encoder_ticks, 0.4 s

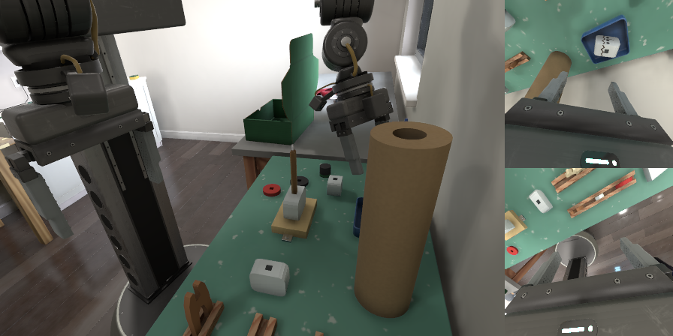R joints 83 41 -97 124 -84 -10 172, 415 -258 252, 0 0 -100, 0 -100 0, 110. L joints 84 17 -118 82 -41 -18 -51, 625 110 168, 37 -17 -91, 41 91 0, 77. Torso joints 848. Base. Camera 727 -376 422, -55 69 -48, 81 57 -10
2998,2515,950,3457,1095,1934,4010,110,2999,2237,709,2985,1577,1839,1467,77,848,0,0,2048

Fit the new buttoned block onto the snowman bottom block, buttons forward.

2998,2515,950,3457,1095,1934,4011,110,3009,2145,686,3003,1616,1886,1339,82,848,0,0,2048
